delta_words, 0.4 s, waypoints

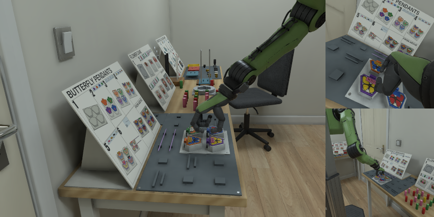R 125 379 826, -5 99 -16, -98 -2 17, 8, tips 18 30 106, 18 64 108, 6 43 74, -10 40 66. Base. Camera 421, -2 32 95, 100 6 0

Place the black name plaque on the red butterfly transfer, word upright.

R left 77 up 79 away 117 ccw 1 tipleft 5 open 1t500500500i500500500m500500500r500501499 B500500500
